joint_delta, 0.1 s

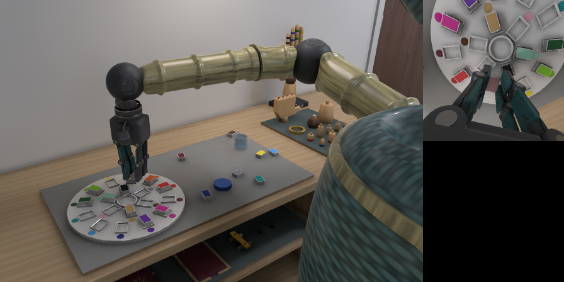R joints 101 9 88 94 101 89 -50, 666 204 80, 0 0 -100, 72 69 0, 20. Torso joints 473. Camera -166 452 578, 78 -44 -44, -49 -87 0

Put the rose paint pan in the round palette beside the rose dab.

R507464496497507487621496
